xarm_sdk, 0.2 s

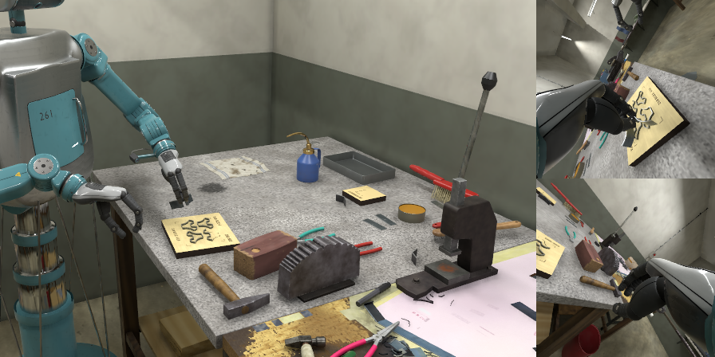R 462 -235 143, 47 0 -88, 87 18 46, 24, tips 15 27 124, 24 67 125, 7 66 125. L 438 94 88, 38 -4 -92, -60 75 -28, 0, tips 15 -39 125, 24 -51 125, 6 -50 126. Base. Camera 1104 -1279 717, -27 90 -35, 96 29 2
right.set_servo_cartesian([461.9, -235.4, 142.7, 152.5, 4.6, 99.2])
right.set_gripper_position(214)
right.move_thumb(14.6, 27.3, 124.3)
right.move_index(23.9, 66.7, 125.2)
right.move_middle(6.7, 66.3, 124.9)
left.set_servo_cartesian([437.6, 93.6, 88.3, -163.1, 15.1, -136.5])
left.set_gripper_position(0)
left.move_thumb(14.7, -38.8, 124.7)
left.move_index(23.9, -51.1, 125.4)
left.move_middle(5.9, -50.3, 125.7)
base.move(0.0, 0.0, 0.0)

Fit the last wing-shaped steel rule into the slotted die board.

right.set_servo_cartesian([462.3, -235.4, 142.8, 152.5, 4.6, 99.2])
right.set_gripper_position(219)
right.move_thumb(14.7, 27.9, 124.3)
right.move_index(23.9, 66.5, 125.1)
right.move_middle(6.7, 66.4, 124.8)
left.set_servo_cartesian([458.8, 84.8, 87.4, -160.3, 11.4, -122.4])
left.move_thumb(15.1, -47.0, 122.3)
left.move_index(22.6, -47.4, 124.0)
left.move_middle(5.6, -45.9, 123.6)
base.move(-0.2, 0.2, 0.0)
